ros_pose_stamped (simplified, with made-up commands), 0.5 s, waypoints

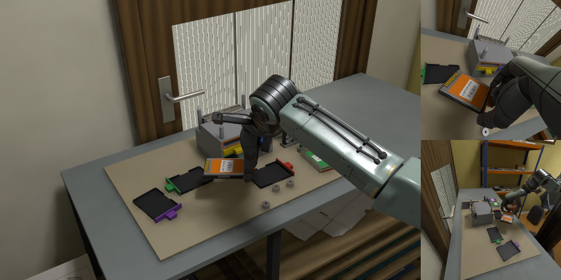R 605 212 105, 5 13 -99, 92 -38 0, 46, tips 19 10 149, 20 98 150, 6 52 138, -14 49 71. Base. Camera -113 491 654, 82 -22 -53, -29 -95 -6
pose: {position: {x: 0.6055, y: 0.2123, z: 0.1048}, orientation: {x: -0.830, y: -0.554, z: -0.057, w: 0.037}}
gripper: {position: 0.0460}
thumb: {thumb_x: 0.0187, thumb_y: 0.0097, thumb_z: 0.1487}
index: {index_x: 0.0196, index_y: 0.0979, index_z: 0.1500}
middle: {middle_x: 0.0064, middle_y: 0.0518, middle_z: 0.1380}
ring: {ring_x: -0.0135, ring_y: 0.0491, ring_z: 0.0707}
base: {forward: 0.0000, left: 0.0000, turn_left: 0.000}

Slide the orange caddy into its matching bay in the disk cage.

pose: {position: {x: 0.6081, y: 0.1840, z: 0.1096}, orientation: {x: -0.945, y: -0.321, z: -0.052, w: 0.016}}
gripper: {position: 0.0310}
thumb: {thumb_x: 0.0213, thumb_y: 0.0460, thumb_z: 0.1428}
index: {index_x: 0.0236, index_y: 0.0622, index_z: 0.1428}
middle: {middle_x: 0.0063, middle_y: 0.0541, middle_z: 0.1400}
ring: {ring_x: -0.0135, ring_y: 0.0491, ring_z: 0.0709}
base: {forward: -0.0001, left: 0.0000, turn_left: 0.000}
